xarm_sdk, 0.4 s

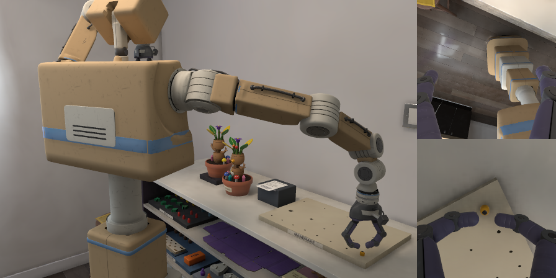R 277 -661 41, 0 0 -100, -60 80 0, 18, tips 0 -17 130, 0 17 130. L 404 244 505, 0 0 -100, 0 -100 0, 126, tips 0 75 146, 0 -74 147. Base. Camera -757 -741 565, 85 49 -20, 50 -87 -1
right.set_servo_cartesian([277.4, -660.8, 41.3, 179.8, -0.1, -143.0])
right.set_gripper_position(120)
right.move_thumb(0.0, -17.1, 129.8)
right.move_index(0.0, 17.3, 130.1)
left.set_servo_cartesian([404.2, 243.8, 504.7, -179.9, 0.2, 0.0])
left.set_gripper_position(850)
left.move_thumb(0.0, 74.5, 146.0)
left.move_index(0.0, -74.1, 146.5)
base.move(0.0, 0.0, 0.0)

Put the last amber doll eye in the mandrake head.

right.set_servo_cartesian([277.0, -660.2, 39.3, 179.9, 0.0, -142.9])
right.set_gripper_position(118)
right.move_thumb(0.0, -16.8, 129.6)
right.move_index(0.0, 17.3, 130.0)
left.set_servo_cartesian([403.3, 243.8, 505.3, -180.0, 0.1, 0.0])
